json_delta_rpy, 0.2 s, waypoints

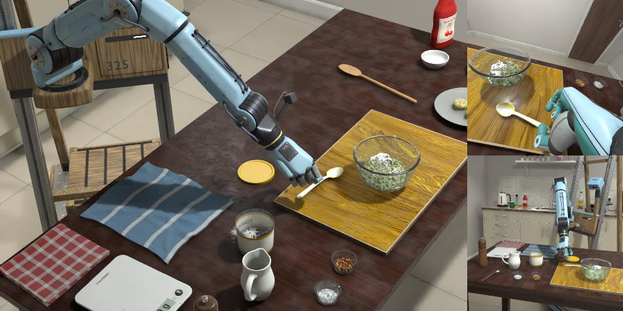R 668 552 827, -27 28 -92, 83 55 -7, 16, tips 17 25 106, 17 69 108, 7 43 74, -10 40 66, -21 39 59. Camera 2147 253 2070, -79 6 -61, 12 99 -5

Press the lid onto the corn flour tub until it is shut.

{"arm": {"position": {"x": -27.2, "y": -27.4, "z": 9.0}, "rotation": {"roll": -2.7, "pitch": -4.0, "yaw": 5.6}, "thumb": {"thumb_x": 0.3, "thumb_y": 0.4, "thumb_z": 0.8}, "index": {"index_x": -0.1, "index_y": -0.4, "index_z": 0.0}, "middle": {"middle_x": 0.0, "middle_y": 0.0, "middle_z": 0.1}, "ring": {"ring_x": 0.0, "ring_y": 0.2, "ring_z": 0.0}, "little": {"little_x": 0.6, "little_y": -0.3, "little_z": -0.3}}}
